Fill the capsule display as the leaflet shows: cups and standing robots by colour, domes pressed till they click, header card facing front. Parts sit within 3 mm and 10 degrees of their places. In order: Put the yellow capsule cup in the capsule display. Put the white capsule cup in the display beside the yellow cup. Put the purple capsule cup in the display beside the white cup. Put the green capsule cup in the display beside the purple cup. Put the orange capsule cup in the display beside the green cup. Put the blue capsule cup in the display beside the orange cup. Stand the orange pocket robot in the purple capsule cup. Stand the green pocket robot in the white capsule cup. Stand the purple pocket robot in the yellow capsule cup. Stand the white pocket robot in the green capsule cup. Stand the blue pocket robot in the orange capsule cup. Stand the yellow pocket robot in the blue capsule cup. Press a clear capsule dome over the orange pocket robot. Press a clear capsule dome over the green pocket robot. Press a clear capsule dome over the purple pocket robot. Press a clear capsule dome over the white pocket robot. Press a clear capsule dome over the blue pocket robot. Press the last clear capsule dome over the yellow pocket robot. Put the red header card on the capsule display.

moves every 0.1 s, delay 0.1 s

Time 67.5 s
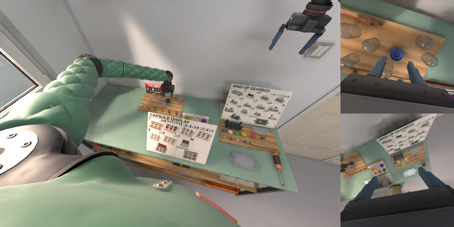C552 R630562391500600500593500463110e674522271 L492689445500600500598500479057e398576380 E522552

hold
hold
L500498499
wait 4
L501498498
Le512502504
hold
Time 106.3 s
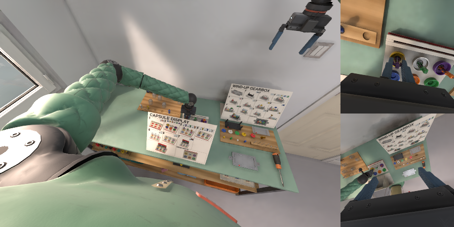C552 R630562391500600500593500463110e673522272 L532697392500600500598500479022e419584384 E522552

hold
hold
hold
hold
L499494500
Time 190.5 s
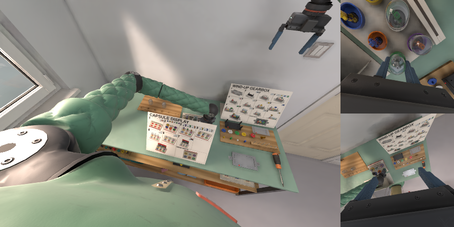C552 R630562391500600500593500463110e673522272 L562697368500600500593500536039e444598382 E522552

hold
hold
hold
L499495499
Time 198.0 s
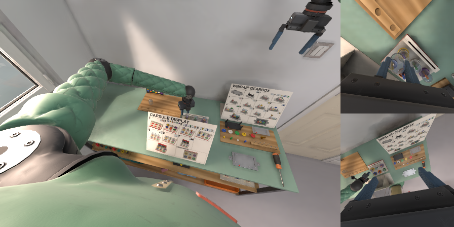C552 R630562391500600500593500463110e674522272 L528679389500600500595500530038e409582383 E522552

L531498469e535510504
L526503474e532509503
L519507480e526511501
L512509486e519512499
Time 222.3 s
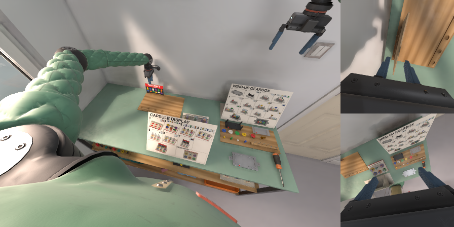C552 R631562391500600500593500463110e674522271 L453670474501600500476500403038e385566376 E522552

L501497498
hold
hold
L501501498
L501505498
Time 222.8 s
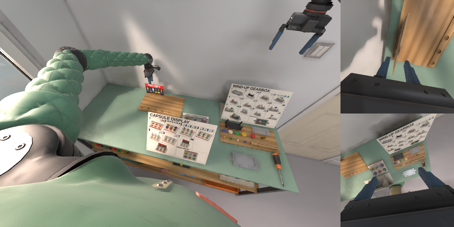C552 R631562391500600500593500463110e674522271 L453670474501600500476500403038e385566376 E522552

L501510498500500501500
L500514499
L500517499
L500516499
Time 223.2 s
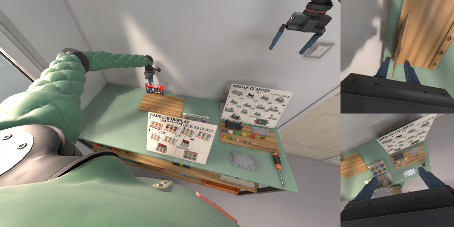C552 R631562391500600500593500463110e674522271 L453675474500600500476500403038e386568377 E522552

L500511498
L500507498
L500502498
hold
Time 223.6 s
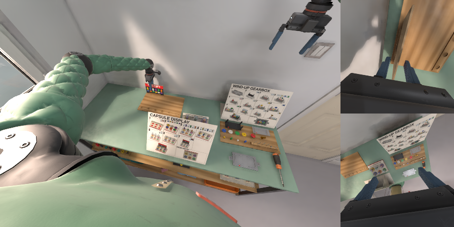C552 R631562391500600500593500463110e674522271 L453681474500600500476500403038e388572377 E522552

L500498499500500500462
L501498499
hold
hold
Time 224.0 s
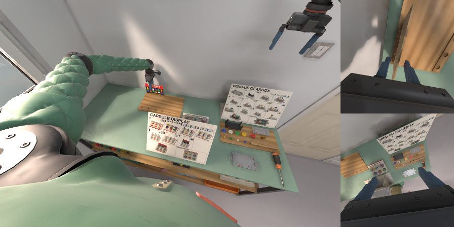C552 R631562391500600500593500463110e674522271 L453681474500600500476500403035e388572377 E522552

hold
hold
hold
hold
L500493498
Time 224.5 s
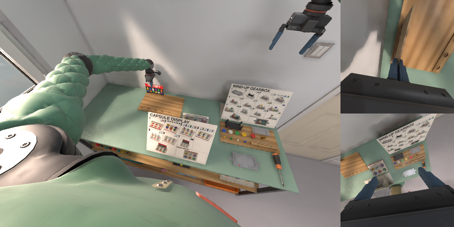C552 R631562391500600500593500463110e674522271 L453681474500600500476500403003e388572377 E522552

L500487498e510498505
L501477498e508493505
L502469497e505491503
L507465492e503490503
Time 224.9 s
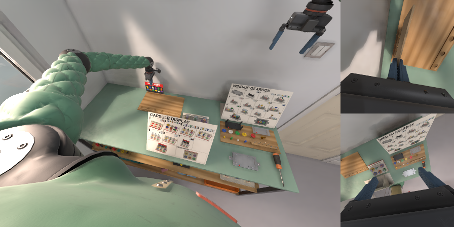C552 R631562391500600500593500463110e674522271 L454675474500600500476500403004e387569377 E522552

L513467487501500499500e501491502
L522472480502500499500e501492502
L528480474502500499500
L537490467502500499500
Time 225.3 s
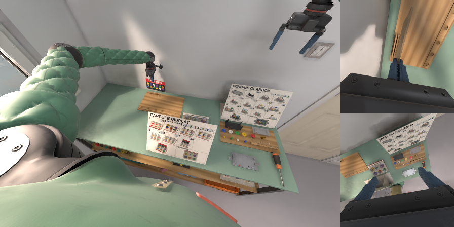C552 R631561391500600500593500463110e674522271 L462662466501600503476503403003e381561375 E522552

L541496464503500499500
L544499461503500498500e513503506
L543499462503499498500e515502507
L544499461503499498500e517502508
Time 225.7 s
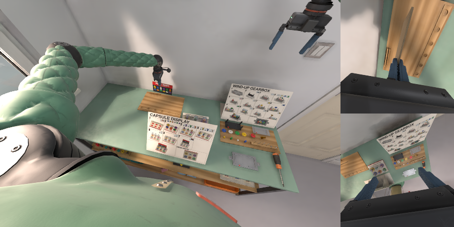C552 R631562391500600500593500463110e674522271 L478662453503600507476507403003e381561375 E522552

L543500460504500498500
L542498462504500498500
L543499461503500498500
L544499461503500499500e529506512
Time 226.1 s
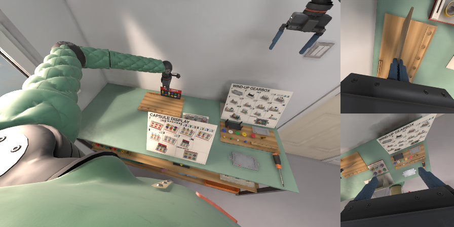C552 R631562391500600500593500463110e674522271 L496662437505599513477514404003e385561377 E522552

L544500461503500499500e530505512
L543499462503500498500e530508511
L542500462503500498500e532509511
L543499461503500498500e535510511
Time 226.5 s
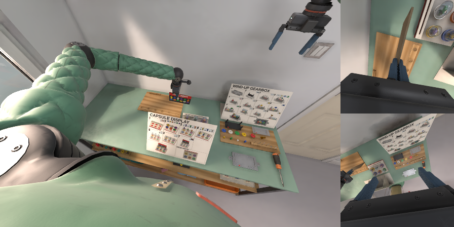C552 R631562391500600500593500463110e674522271 L514663421507598517478518404003e394563381 E522552

L542499462504500498500e535511510
L542501461504500498500e538510510
L539503464503500498500
L535508468502500499500
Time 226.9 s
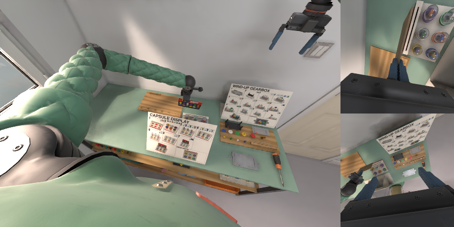C552 R630562391500600500593500463110e674522271 L533663405510597523479524405003e406566385 E522552

L528514474502500499500
L518518481502500499500
L511518488
L504515494
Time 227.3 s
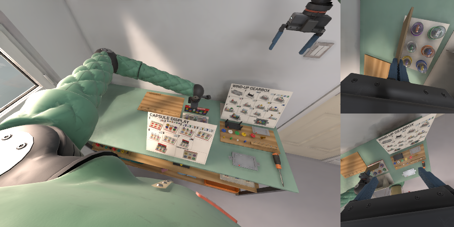C552 R630562391500600500593500463110e673522272 L543670396511596525479527406003e417572387 E522552

L500511498e510508500
L498505500e507505500
Le506504500
L499499499
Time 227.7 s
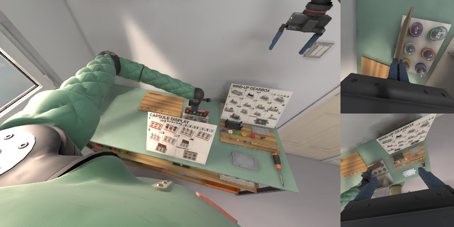C552 R630562391500600500593500463110e673522271 L544674395511596525479527406003e420575387 E522552

hold
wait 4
L497499500
hold
hold
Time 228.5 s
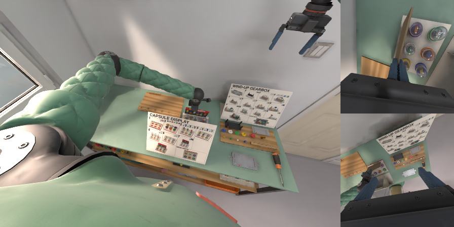C552 R630562391500600500593500463110e673522271 L544675395511596525479527406003e420575386 E522552

hold
L499498499500501496500
L500498499499502492500
L499499499499501493500
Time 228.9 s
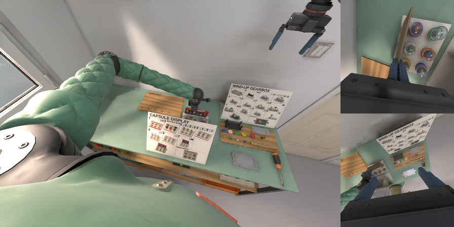C552 R630562391500600500593500463110e673522271 L544674395513596525479528406003e418575386 E522552

L498499499
hold
L499498500
hold
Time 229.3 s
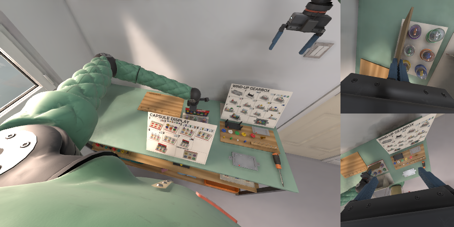C552 R630562391500600500593500463110e674522272 L544674395519595524480528406003e415577385 E522552

hold
hold
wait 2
L499501499
L499503498
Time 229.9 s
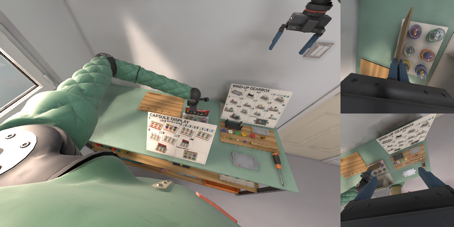C552 R630562391500600500593500463110e673522271 L544674395519595524480528406003e415577385 E522552

L499504498
L499503499
L499501498
L498501497
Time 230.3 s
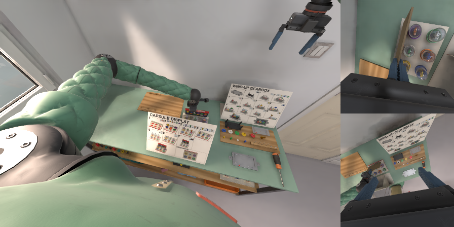C552 R630562391500600500593500463110e673522272 L544676395519595524480528406003e415578385 E522552

L498501496
L498501496499500500500
L498501497497500500500
L499501500496500500500
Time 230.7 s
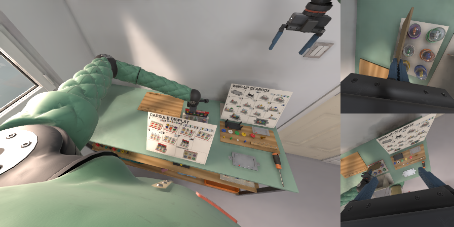C552 R631562391500600500593500463110e673522272 L544676394519595525479529406003e415578385 E522552

L500500503495500501500e509499502
L500500504494500502500
L500499503
L499499500498500500500
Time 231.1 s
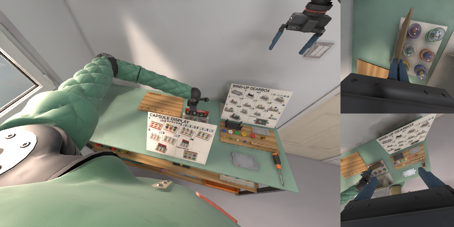C552 R630562391500600500593500463110e673522271 L544677396518597519479522405003e416577385 E522552

hold
hold
L499499502497500501500
L499498504494500501500
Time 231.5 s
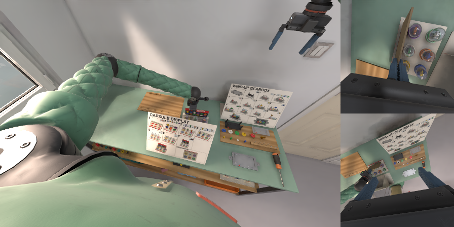C552 R630562391500600500593500463110e673522271 L544677396517597518479521405003e416577385 E522552

L499499506492500501500
L499499507492500502500
L500499506492500502500
L500500505493500502500e514502502
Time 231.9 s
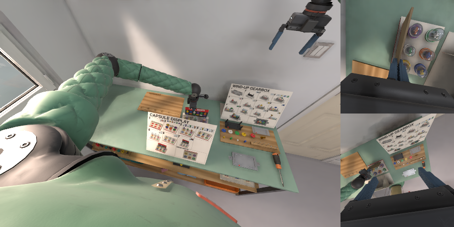C552 R630562391500600500593500463110e673522271 L544677399515599507479511403003e418576386 E522552

L500502504495500503500
L501503503497500503500
L502504501498500503500
L502505500499500503500
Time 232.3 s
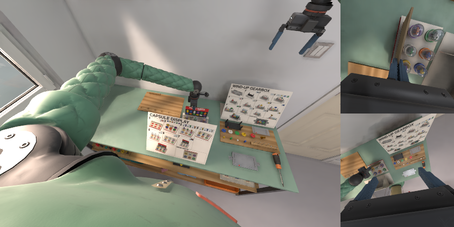C552 R630562391500600500593500463110e673522271 L545678401512599499479502402003e421576386 E522552

L501504500500500502500
L500503499500500502510
L499502499500500501505
hold
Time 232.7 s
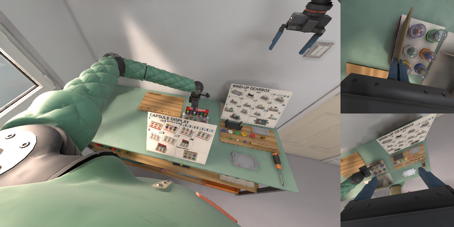C552 R630562391500600500593500463110e673522271 L546680401508600498479500402003e425577387 E522552

hold
hold
hold
hold
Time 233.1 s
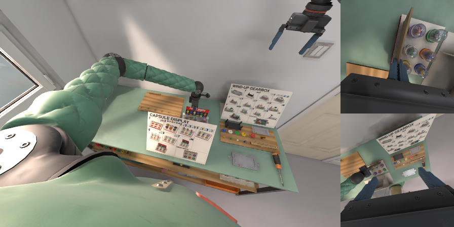C552 R630562391500600500593500463110e673522272 L546680401508600498479500402006e425577387 E522552

hold
hold
hold
hold
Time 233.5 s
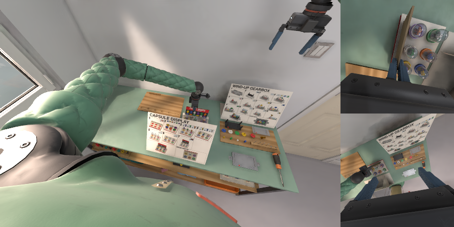C552 R630562391500600500593500463110e673522271 L546681401508600498479500402006e425577387 E522552

hold
hold
L499499500500500500532
hold
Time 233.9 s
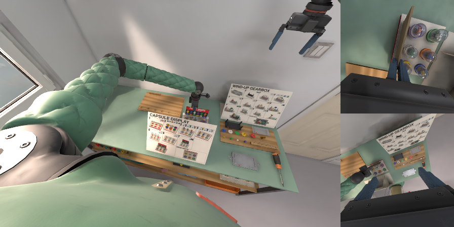C552 R630562391500600500593500463110e673522271 L546681401508600498479500402006e425578387 E522552

L499498499
hold
L499496499
L499492499
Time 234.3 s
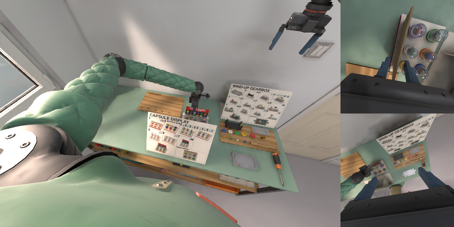C552 R630562391500600500593500463110e673522271 L546681401508600498479500402038e425577387 E522552

L499485499
L498476499
L497469495e500486503
L496464489
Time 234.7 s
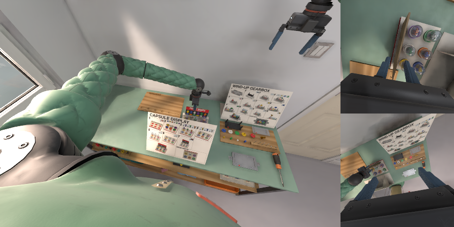C552 R630562391500600500593500463110e673522271 L546673400508600498479500402038e423575387 E522552

L495461482
L494464475500500500500
L493471473
L493480473e496494500
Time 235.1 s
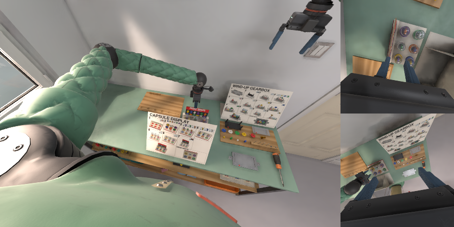C552 R630562391500600500593500463110e673522271 L544658392508600498479500402038e419567388 E522552

L494487478e499496500
L496492484e503497501
L497496491e504500501
L498498496e503505500
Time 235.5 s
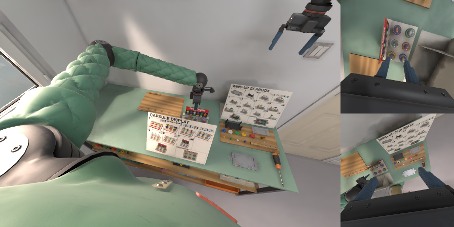C552 R631562391500600500593500463110e674522272 L543653384508600498479500402038e416563388 E522552

Le504505500
hold
hold
L499498499
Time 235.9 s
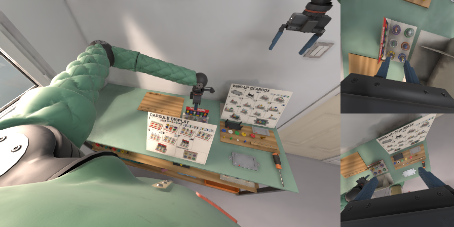C552 R630562391500600500593500463110e673522271 L542653384508600498479500402038e416564388 E522552

hold
hold
hold
hold
